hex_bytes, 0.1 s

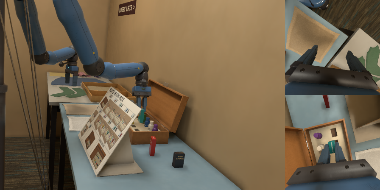R 38 371 1416, 10 93 -34, -96 0 -29, 20. L -460 362 1887, 0 100 0, -66 0 75, 94. Base. Camera 1344, 2 20 98, 99 -11 0

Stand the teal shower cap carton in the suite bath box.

73882C7ED80680B7E7CE7800800800800800800000800800800
